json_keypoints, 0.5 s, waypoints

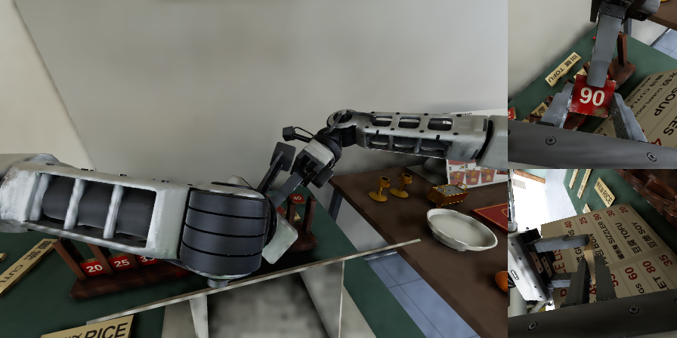R 400 -121 254, -35 79 -51, 63 -21 -75, 9. L 383 -97 248, 69 -37 -63, -70 -58 -42, 49. Base. Camera 128 -19 498, 84 -18 -51, -21 -98 0
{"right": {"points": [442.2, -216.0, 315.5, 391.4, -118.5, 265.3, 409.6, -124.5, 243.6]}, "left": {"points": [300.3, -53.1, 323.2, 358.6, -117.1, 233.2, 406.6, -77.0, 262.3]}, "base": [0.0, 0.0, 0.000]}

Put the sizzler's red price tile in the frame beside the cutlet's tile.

{"right": {"points": [453.6, -220.1, 305.3, 405.7, -125.0, 249.1, 418.7, -129.2, 234.5]}, "left": {"points": [296.8, -52.3, 327.2, 349.2, -121.3, 233.7, 409.1, -71.4, 269.9]}}
